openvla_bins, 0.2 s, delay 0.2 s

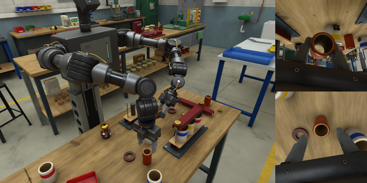R 42 241 760, 4 87 49, 76 30 -58, 64. L 121 129 971, -51 86 -5, 42 20 -88, 42. Base. Camera 695, -3 -87 -49

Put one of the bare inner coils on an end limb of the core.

128 128 128 128 128 128 149 129 128 129 106 165 126 65 128 128 128
